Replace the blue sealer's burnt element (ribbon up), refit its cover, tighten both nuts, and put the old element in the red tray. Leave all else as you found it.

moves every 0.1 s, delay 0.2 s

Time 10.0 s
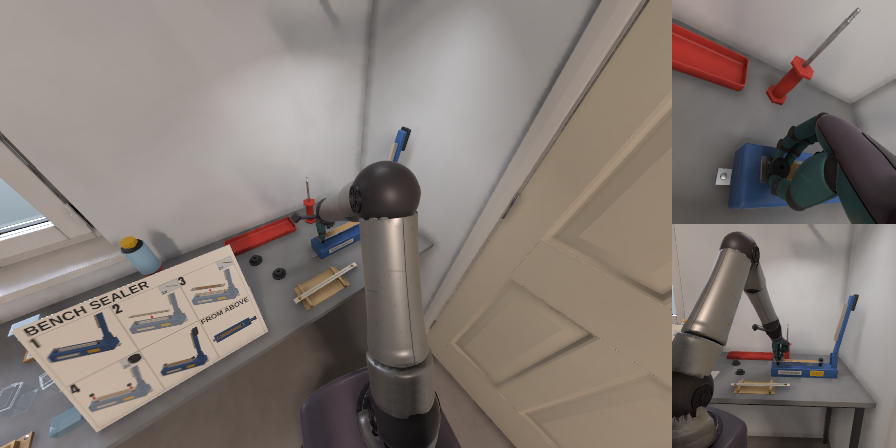C542 R487654404501600499476501597017t516531624i524562625m506563625r490540559l479540553e523546315

R501499499500447502500r499501499l500501499
R502499499500458502500
R502499499500475502500
Ri498486495r500502499
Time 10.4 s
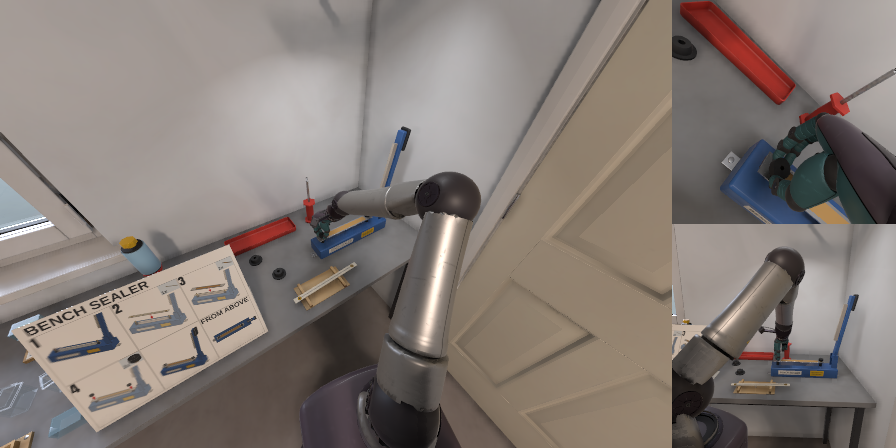C542 R487654404502600499428502570017t515530624i523561625m507562625r490541557l478541551e552557325

hold
hold
hold
Rt502517495i498490497m499492497
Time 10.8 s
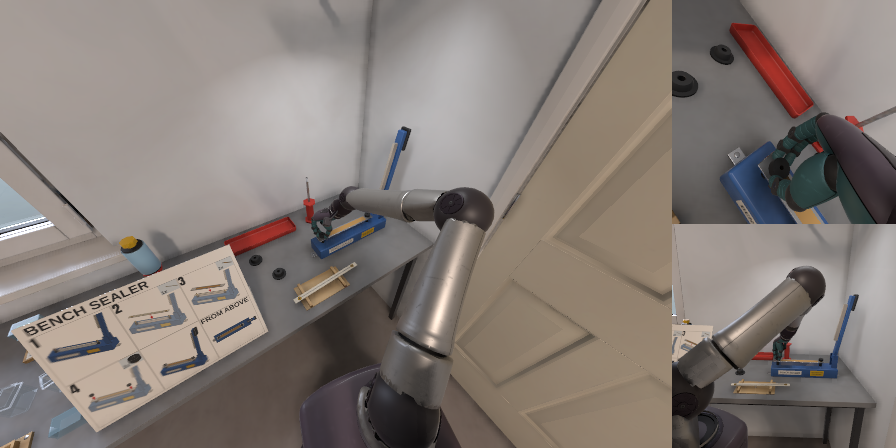C542 R487654403500600500415501552017t515530624i524562626m507563625r490543556l478542551e561565328

Rt500504499i500498499m500498499
Rt500498500i500502500m500501500
Rt500497500i500503500m500503500
Rt500494500i500508500m500506500r500499501l500500501
Rt500490500i500512499m500511499r500498504l501498503
Rt500493501i499509500m500508500l501497504
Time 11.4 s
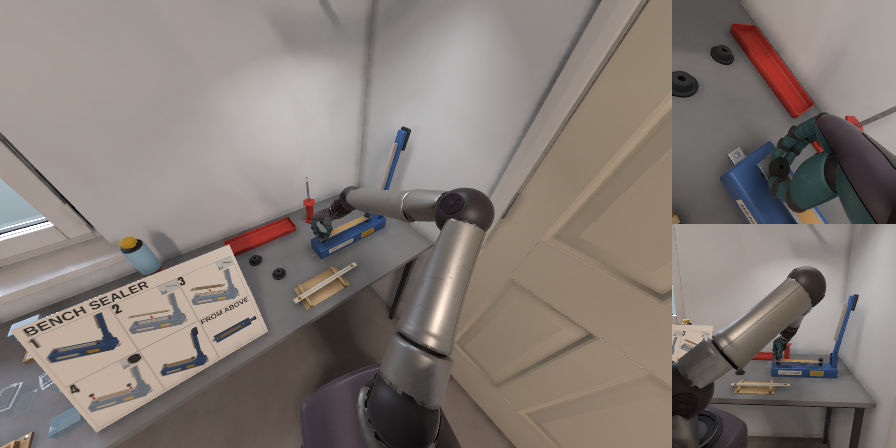C542 R487654403500600499415501552023t515528624i524565626m507566625r490543556l478542551e561565328

Ri499504500r500499506l500499504
R499499500499502499500m500500501l500499503
R499501501496509496500i500499500r500500502
R498502502493517493500r500500502l501500502
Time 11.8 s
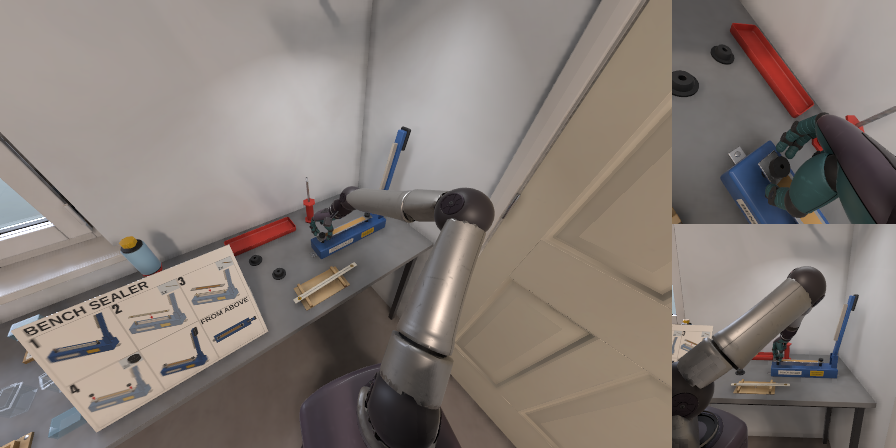C542 R487654403500600499415501552040t515520624i523575626m507575625r490541560l478539555e561565328

R497503503491522490500r500500502
R497503503490525489500r500500502l500500502
R497502504490525489500r500500502
R498502503491523490500l500500501
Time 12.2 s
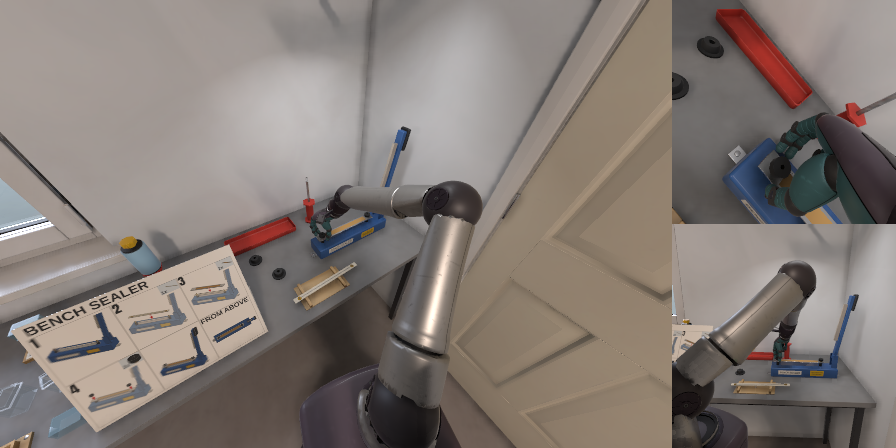C542 R487655404506600492424510564039t515520625i523574626m507574626r490541564l479539558e552561328

R499500502495516493500
hold
hold
R501499499500500499500
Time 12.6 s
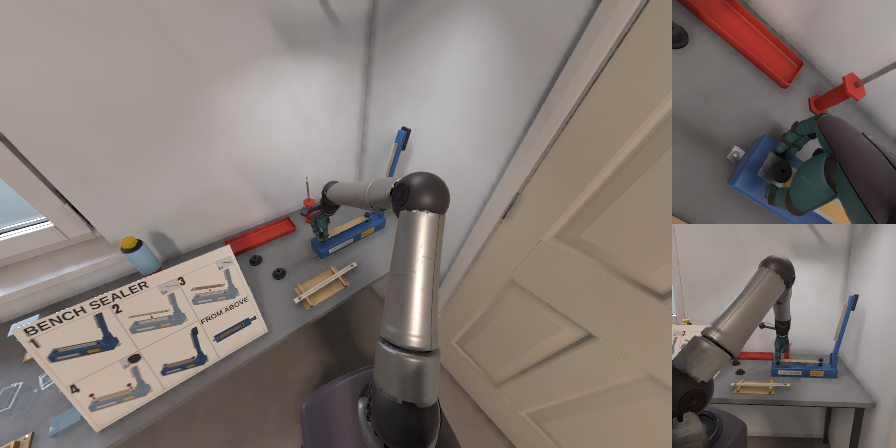C542 R487656405513597479445525579039t515520625i523574626m507574626r490541566l478539559e538557328

R500500499
hold
R500500500
R503500507
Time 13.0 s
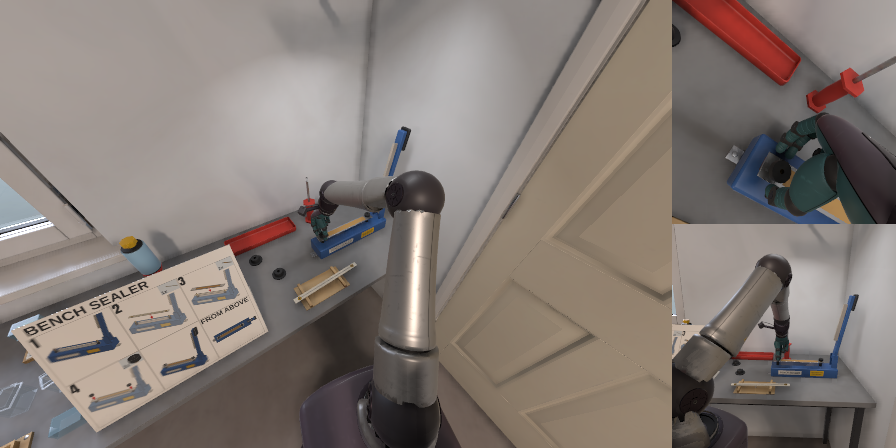C542 R487656405514597478447526581039t515520625i523574626m507574626r490541566l478539559e536557328

R506500517
R503499524
R496499525
R485499519
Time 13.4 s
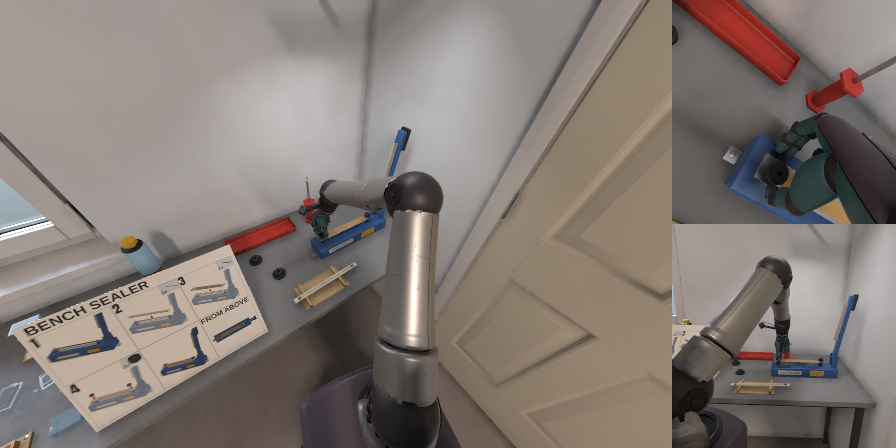C542 R487656407515597478447526580040t515520625i523574626m507574626r490541566l478539559e536558329

R477499509t501503499
R476499496t502503499
R479499484
R489499476t505501500
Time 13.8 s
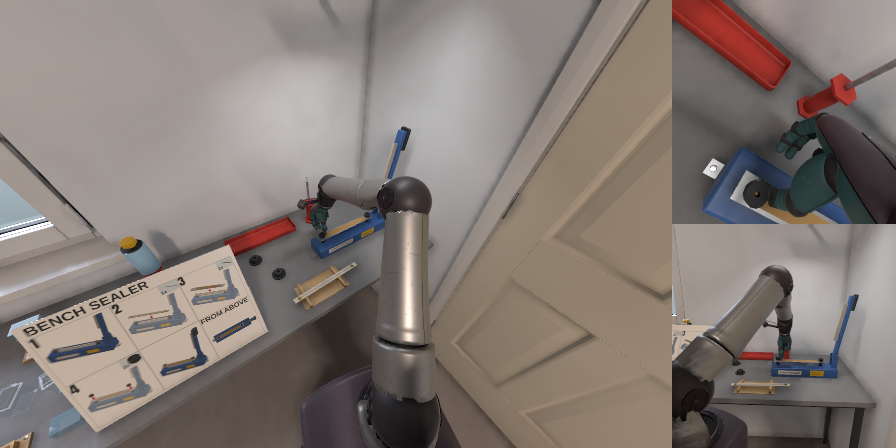C542 R484656414515596478447526580041t513518625i523574626m507574626r490541566l478539559e533563333

R501499473t505497501
R514500479t504495502
R524500489t502493502
R525499502t500495501
